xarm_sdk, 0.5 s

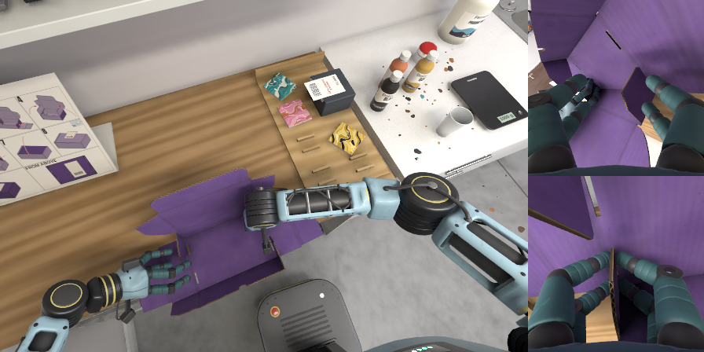R 437 102 917, 13 -3 -99, 11 99 -1, 0, tips 19 -10 128, 19 6 127, -19 8 128, -19 -7 128. L 377 337 970, 14 -73 -67, 60 60 -52, 64, tips 18 41 131, 19 -40 132, -19 -40 132, -19 41 131. Base. Camera 276 148 1638, 37 -12 -92, -29 -96 1
right.set_servo_cartesian([437.1, 102.0, 917.4, -179.4, 7.7, 173.5])
right.set_gripper_position(0)
right.move_thumb(18.8, -10.3, 127.8)
right.move_index(18.6, 5.9, 127.4)
right.move_middle(-18.6, 8.3, 128.4)
right.move_ring(-18.6, -6.7, 128.4)
left.set_servo_cartesian([376.8, 337.4, 970.3, -141.9, 31.7, 157.3])
left.set_gripper_position(488)
left.move_thumb(18.5, 40.6, 131.2)
left.move_index(18.6, -39.8, 131.6)
left.move_middle(-18.6, -39.8, 131.6)
left.move_ring(-18.6, 40.7, 130.9)
base.move(0.0, 0.0, 0.0)

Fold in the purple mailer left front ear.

right.set_servo_cartesian([438.5, 103.1, 908.1, -180.0, 7.9, 173.4])
right.set_gripper_position(2)
right.move_thumb(18.7, -7.4, 127.7)
right.move_index(18.6, 4.0, 126.8)
right.move_middle(-18.6, 3.2, 126.5)
right.move_ring(-18.6, -1.5, 126.4)
left.set_servo_cartesian([310.0, 393.2, 962.3, -133.0, 15.9, 179.5])
left.set_gripper_position(478)
left.move_thumb(18.5, 39.3, 131.2)
left.move_index(18.6, -40.0, 131.4)
left.move_middle(-18.6, -40.0, 131.4)
left.move_ring(-18.6, 39.9, 130.9)
base.move(0.1, 0.0, 0.0)
